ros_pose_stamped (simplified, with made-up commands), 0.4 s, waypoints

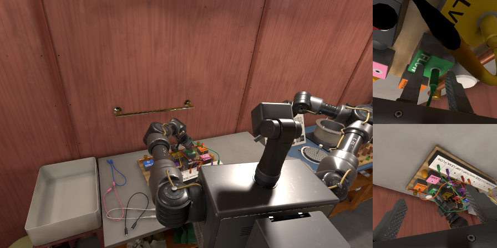R 524 -263 314, 24 47 -85, -89 46 0, 90. L 734 53 74, 28 -44 -86, 84 54 0, 33. Camera -330 333 922, 84 -19 -51, -18 -98 7
right_pose: {position: {x: 0.5245, y: -0.2626, z: 0.3143}, orientation: {x: -0.501, y: 0.821, z: 0.142, w: 0.232}}
right_gripper: {position: 0.0899}
left_pose: {position: {x: 0.7339, y: 0.0528, z: 0.0740}, orientation: {x: 0.464, y: 0.844, z: -0.129, w: 0.236}}
left_gripper: {position: 0.0332}

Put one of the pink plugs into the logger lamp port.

right_pose: {position: {x: 0.5249, y: -0.2622, z: 0.3136}, orientation: {x: -0.501, y: 0.822, z: 0.142, w: 0.231}}
left_pose: {position: {x: 0.7190, y: 0.0773, z: 0.2222}, orientation: {x: 0.471, y: 0.855, z: -0.105, w: 0.190}}
